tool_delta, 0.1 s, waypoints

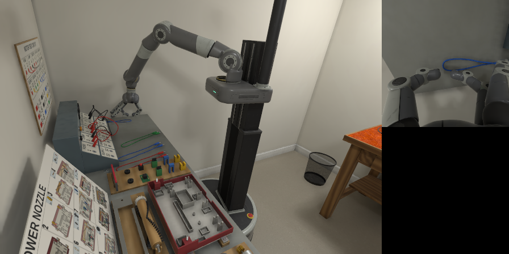R -401 569 1344, -8 100 -3, -95 -9 -29, 19, tips 0 -22 158, 30 119 162, 0 20 160, -30 125 157. Base. Camera 609, 3 43 90, 100 -6 0

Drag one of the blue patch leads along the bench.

R504496531499499500501t500500500i500506494m500500500r500500501 B500500500
